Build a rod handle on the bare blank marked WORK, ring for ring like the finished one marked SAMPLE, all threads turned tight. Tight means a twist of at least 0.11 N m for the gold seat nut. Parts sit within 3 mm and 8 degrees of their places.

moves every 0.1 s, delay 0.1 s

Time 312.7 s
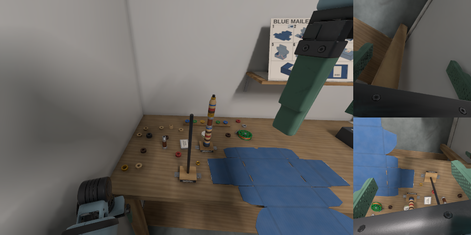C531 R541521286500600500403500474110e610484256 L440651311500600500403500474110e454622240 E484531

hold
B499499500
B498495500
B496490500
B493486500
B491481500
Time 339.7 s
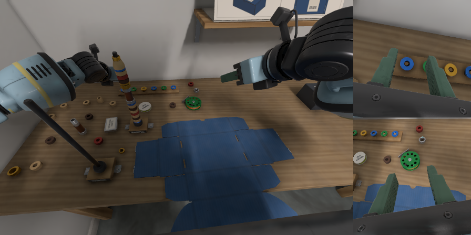C549 R538555342471564571593500538045e619558285 L430589393499564577600500501042e393548285 E494549

L501518500
L500516500
L500510500
hold
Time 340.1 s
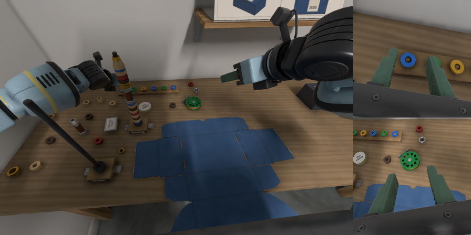C549 R538555342471564571593500538045e619557285 L430596393499564576600500501042e393551285 E494549

hold
L500512508
L500523516
L500527514
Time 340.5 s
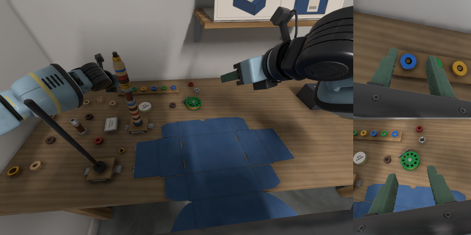C549 R538555342471564571593500538045e619558285 L430600396499564576600500501042e395553286 E494549

L500522508
L499513502
L499504500
hold
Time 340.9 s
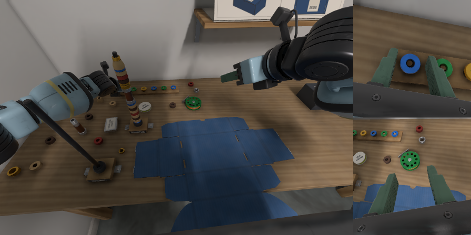C549 R538555342471564571593500538045e619558285 L430608399499564576600500501042e400557288 E494549

hold
L500500500500500500483
hold
hold
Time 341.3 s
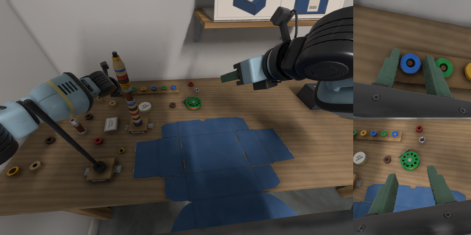C549 R538555342471564571593500538045e619558285 L430608399499564577600500501030e400557288 E494549

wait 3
L500495500
L500489500
L500484500
L500480498
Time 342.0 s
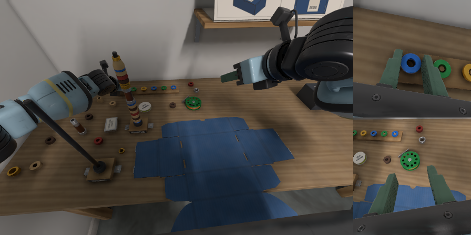C549 R538555342471564571593500538045e619558285 L430606399499564577600500501029e400556288 E494549

L501469490
L502459480500499500500
L503455473e476475488
L503457470500499500500
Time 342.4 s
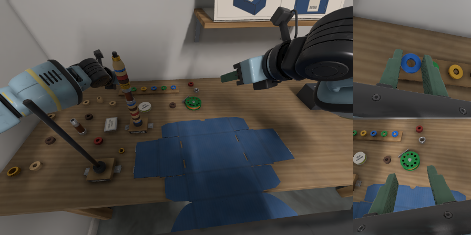C549 R538555342471564571593500538045e619557284 L431593394499564577600500502029e394550285 E494549

L503458468499498500500
L503458468
L503458468500499500500
L503458468500498500500
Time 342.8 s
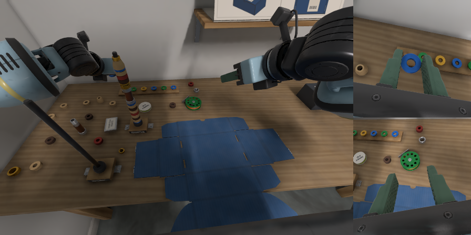C549 R538555342471564571593500538045e619558285 L432574381497564577600500503029e385541279 E494549

L504458469499497499500
Re500499500 L505458469499497500500e493477490
L505458469500496500500e495477491
L504458469500495500500e498478493
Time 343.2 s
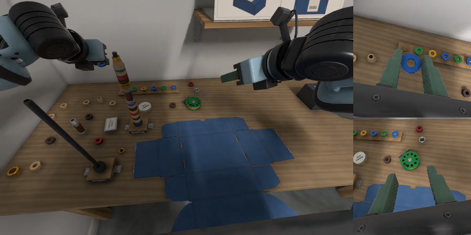C549 R538555342471564571593500538045e619557285 L434556367495564577600500507029e380532274 E494549

L505459470499494500500e501475494
L506459472499494500500
L507465476499494500500
L505472482500494500500
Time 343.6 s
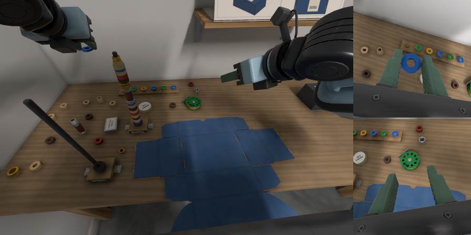C549 R538555342471564571593500538045e619557285 L436538354489564576599500515029e379522271 E494549

L503485490500496500500
L501496497
hold
hold
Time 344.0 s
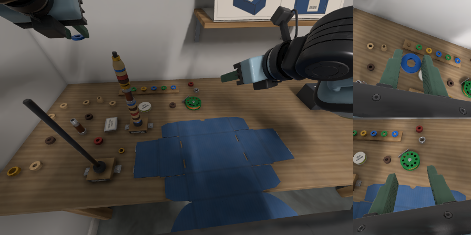C549 R538555342471564571593500538045e619557285 L437530349484564575598500520029e381517271 E494549

B499500500
B491500500
B477501500
B462501500
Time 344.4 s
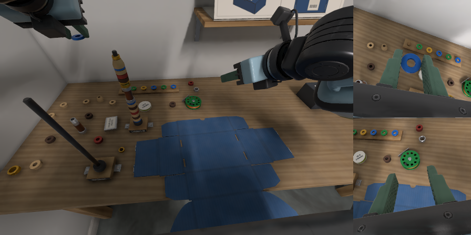C549 R538555342471565571593500538045e619557284 L437531349485565575598500520029e381517271 E494549

B451502500
B445502500
L500499499 B447502499
B455502499
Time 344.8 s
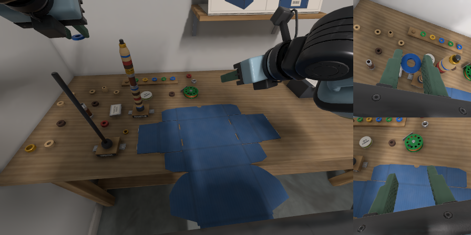C548 R538555342471564571593500538045e618557288 L437530349485564575598500520029e381517275 E494549

B468501500
B483500500
hold
hold
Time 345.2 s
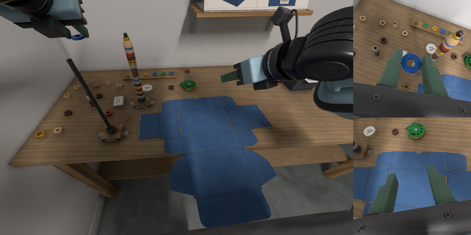C548 R538555342471564571593500538045e619557286 L437530349485564575598500520029e381517272 E494549

hold
hold
hold
hold
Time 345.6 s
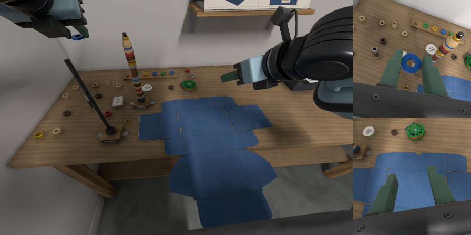C549 R538555342471564571593500538045e619557285 L437530349485564575598500520029e381517272 E494549

hold
L501502485500497500500
L502503469500493500500
L502503459500491500500
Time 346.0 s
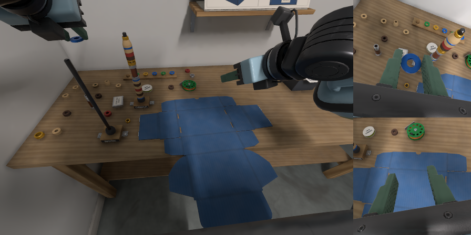C549 R538555342471564571593500538045e619557284 L437531344482564575597500523029e381517271 E494549

L502504457499490500500
L502505459499490500500
L502504465500492500500e502487495
L501503479500495501500e502487495
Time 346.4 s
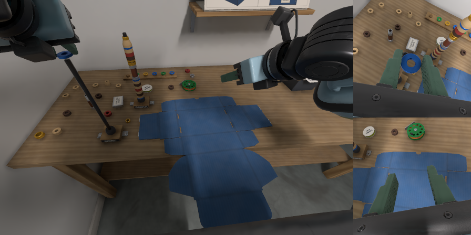C549 R538555342471564571593500538045e619557285 L438532327472564572593499536029e381515269 E494549

L500501492
hold
hold
hold
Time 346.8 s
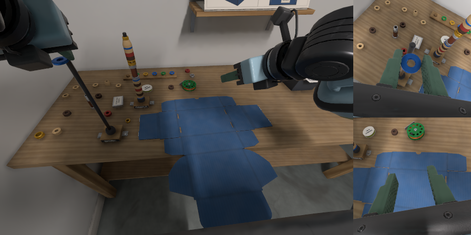C549 R538555342471564571593500538045e619557284 L438533323470564571592500539029e381511268 E494549

hold
L496501509
L492503518
L490503521
L491503519
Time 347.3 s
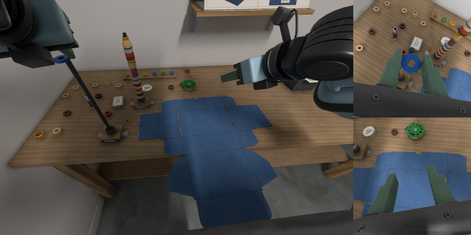C549 R538555342471564571593500538045e619557285 L437533327470564570592501539029e380513268 E494549

L495506512
L499512504
L500521500
L500530499
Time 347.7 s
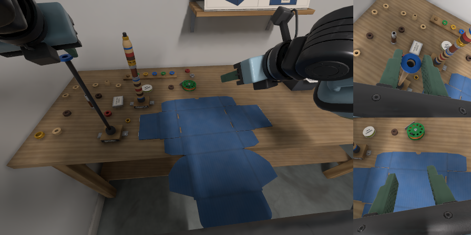C549 R538555342471564571593500538045e619557285 L434536332470564571592500539029e380515269 E494549

L500539500
L500546500e496518503
L500549500
L500549500
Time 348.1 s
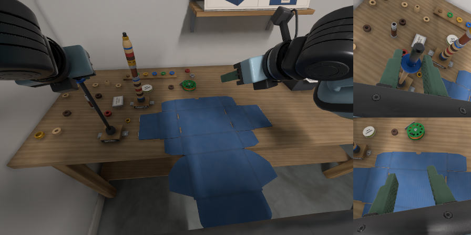C549 R538555342471564571593500538045e619557285 L434553332470564571592500539029e378523270 E494549

L500549500
L500549499
L500549499500500499500
L501549500e502523504
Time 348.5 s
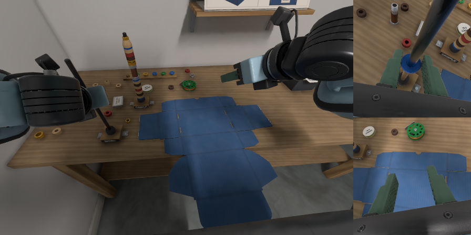C549 R538555342471564571593500538045e619557285 L434574332469564571592500539029e377534272 E494549

L500549500e503521504
L500547500
L500539499
L500527499500500500514
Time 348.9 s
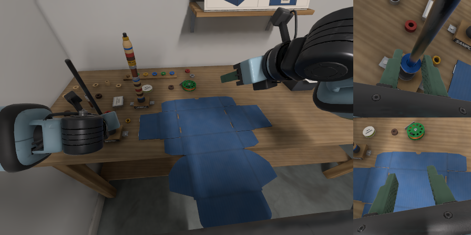C549 R538555342471564571593500538045e619557285 L434596332470564570592500539029e378544274 E494549

L501515500
hold
L500500500
hold
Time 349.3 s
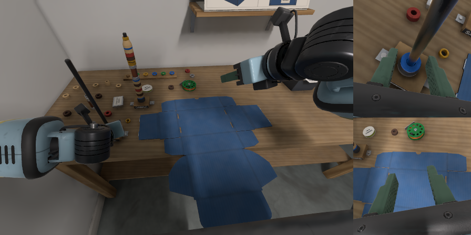C549 R538555342471564571593500538045e619557285 L434603332470564570592500539043e379548275 E494549

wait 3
L506497487
L511492474
L512478472
L509464479
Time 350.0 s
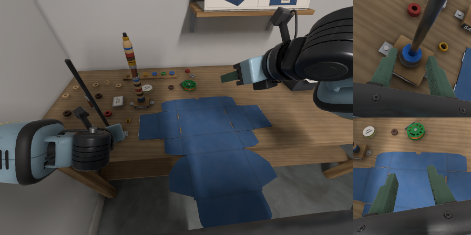C549 R538555342471564571593500538045e619557284 L436602328470564570592500539043e380548275 E494549

L503454491e499473500
L499449501
L497446505
L496445506
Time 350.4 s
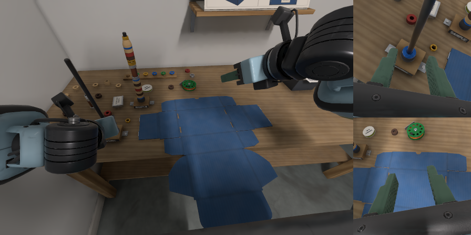C549 R538555342471564571593500538045e619557285 L439583322470564571592500539043e379538275 E494549

L496446506
L497446506
L497447506500499500500e502464491
L497447506e502460488
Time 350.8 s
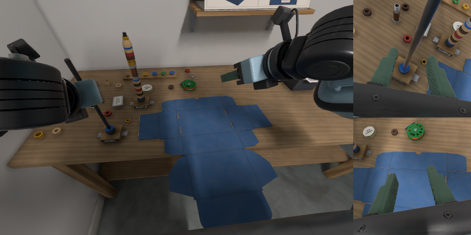C549 R538555342471564571593500538045e619557285 L437559324470564570592500539043e378527272 E494549

L497446507e504468490
L497448510e506477494
L496451518500499501500e509481499
L495456528e513483503
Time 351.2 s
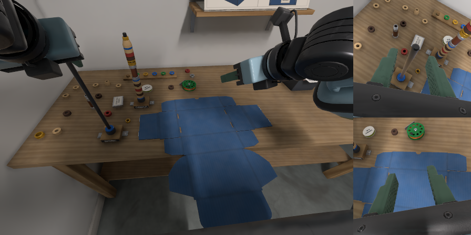C549 R538555342471564571593500538045e619557285 L436536327470565570592500540043e380513268 E494549

L495466538500498500500
L495476546
L494488551501498500500
L493497552
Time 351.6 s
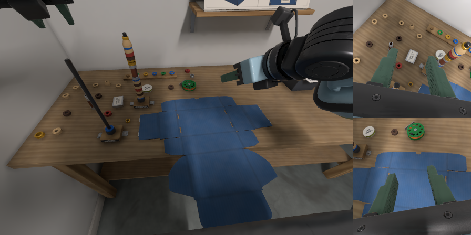C549 R538555342471564571593500538045e619557285 L434520343468565569591500542043e386507271 E494549

L488507551501498501500
L482515547
L475525539501499500500
L469532530501499500500
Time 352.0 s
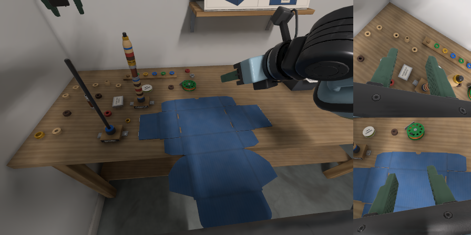C549 R538555342471564571593500538045e618557285 L429522364466565568590501544043e393511278 E494549

L466538520501498500500
L465540513
L465541509
L465541508500499500500
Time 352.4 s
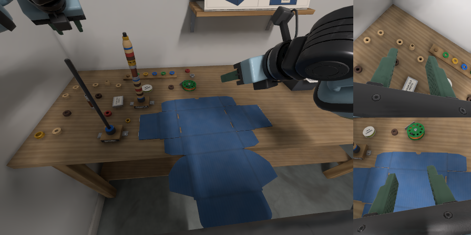C549 R538555342471564571593500538045e619557285 L415537374464564568589500547043e388520278 E494549

L465541508
L465540508
L464540507500499500500e487517492
L465541507
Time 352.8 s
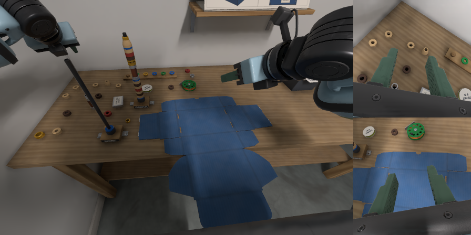C549 R538555342471564571593500538045e619557285 L400555378464565567588500547043e381530275 E494549

L466540507
L465541507500499500500
L465540507
L465540507501499500500
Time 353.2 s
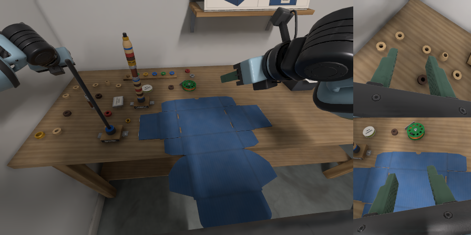C549 R538555342471564571593500538045e619557285 L384573381463565567587500549043e377538273 E494549

L465540507
L465540508500499500500
L465540508
L468537507500499500500
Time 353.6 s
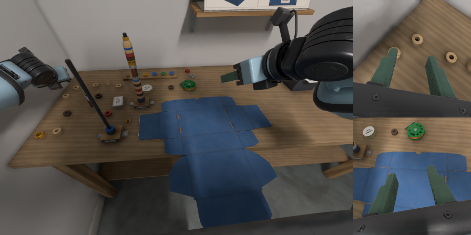C549 R538555342471564571593500538045e619557285 L369591385462564566587500550043e377547273 E494549

L480522504
L495506501
L501499500
Le500496501
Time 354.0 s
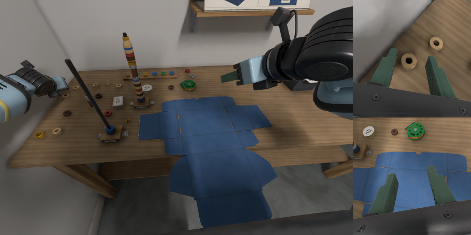C549 R538555342471564571593500538045e619557284 L360601387461565566586500551043e380552275 E494549

hold
hold
L496511506
L493523511
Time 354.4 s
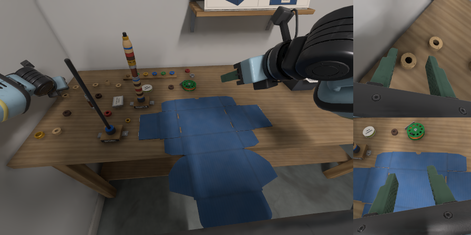C549 R538555342471564571593500538045e619557285 L360600387461564566586500551043e380551275 E494549

L495527510
L497523506
L498513502
hold
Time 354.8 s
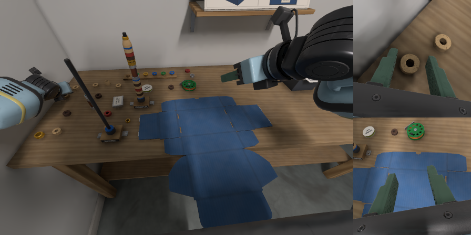C549 R538555342471564571593500538045e619557284 L357610390461565566586500551043e387557280 E494549

L500500500
L500500500500500500482
hold
L500500500
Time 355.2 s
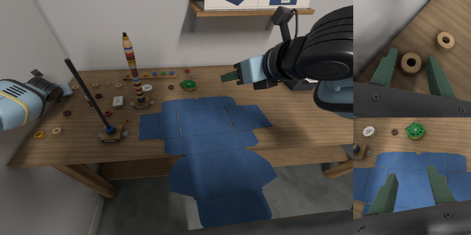C549 R538555342471564571593500538045e619557285 L357611391461564566586500551039e388557280 E494549

hold
hold
hold
L500486500
L500471500
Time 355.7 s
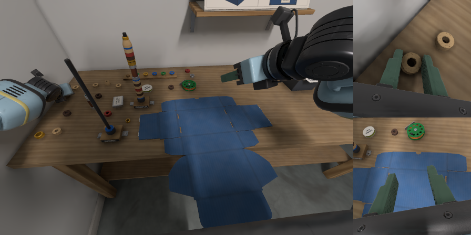C549 R538555342471564571593500538045e619557285 L357611391461564566586500551029e388557280 E494549

L500457500
L500451500
L500447500
L500446500e495473497
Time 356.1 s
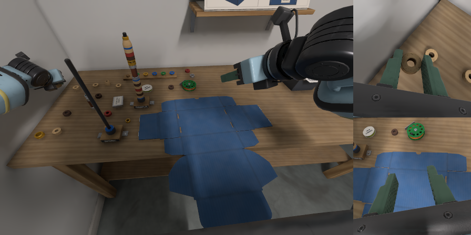C549 R538555342471564571593500538045e619557285 L357592391461564566586500551029e383549278 E494549

L500446501e499474499
L500446501e503475502
L500446501e505475501
L500447500
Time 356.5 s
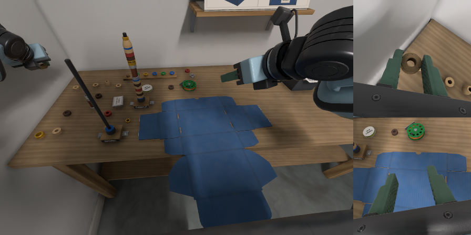C549 R538555342471564571593500538045e619558285 L357569391462564566586500551029e383539278 E494549

L500448500
L500446500
L503447497
L507449494
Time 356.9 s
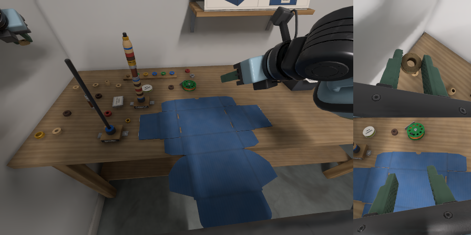C549 R538555342471564571593500538045e619557285 L357548391462565566586500550029e387528280 E494549

L516454487500500501500
L524461480500501501500
L531472473e479486476
L537484469500501499500e477491474
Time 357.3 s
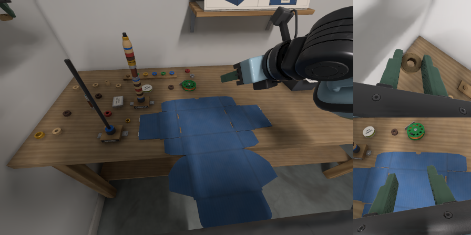C549 R538555342471564571593500538045e619557285 L366526384462564567587500550029e386519276 E494549

L540494467500502499500e479494478
L541500467499502500500
L542502466499502500500
L542502466499502499500
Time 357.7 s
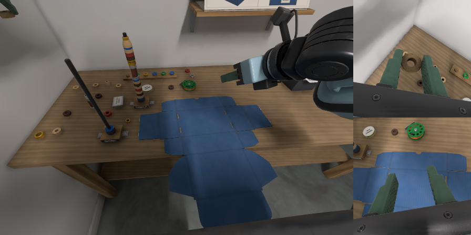C549 R538555342471564571593500538045e619557285 L383523369463564568588501547029e377516267 E494549

L541501466499502499500
L541501466499502499500
L541502466500502500500
L542502466500502500500e501492496
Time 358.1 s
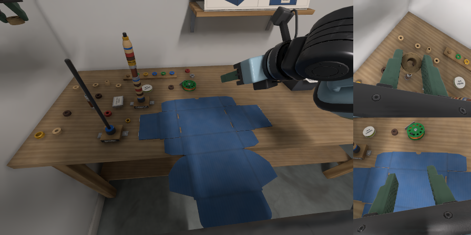C549 R538555342471564571593500538045e619557285 L399523356465564568589500545029e374516262 E494549

L542501466499502499500e504489498
L542501466499502499500
L542502467
L542504467499502500500
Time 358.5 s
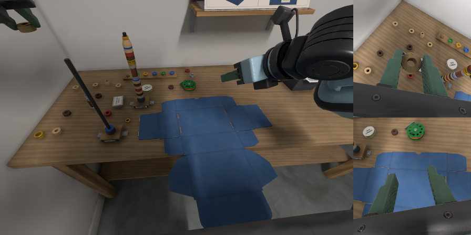C549 R538555342471564571593500538045e619557285 L419523339468564570591500542029e375512261 E494549

L542507467499502500500
L539512468500502499500
L529519477e510495508
L517523487
